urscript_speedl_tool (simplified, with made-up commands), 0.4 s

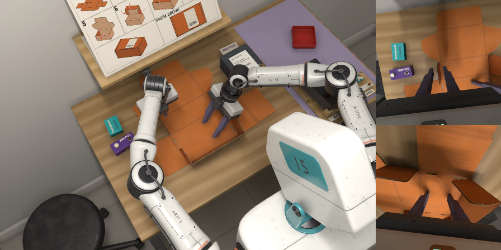R -6 1323 672, -37 90 -23, 53 0 -85, 60. L -187 1261 695, -9 98 16, 85 -1 52, 32. Base. Camera 1341, -6 89 46, 100 7 0

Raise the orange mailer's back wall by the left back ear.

right: speedl(in_tool([0.000, 0.000, 0.000, 0.00, 0.00, 0.00]), a=5)
right: rq_move(136)
left: speedl(in_tool([-0.002, 0.002, 0.071, 0.00, 0.00, 0.00]), a=5)
left: rq_move(191)
set_base([0.000, 0.000, 0.000])
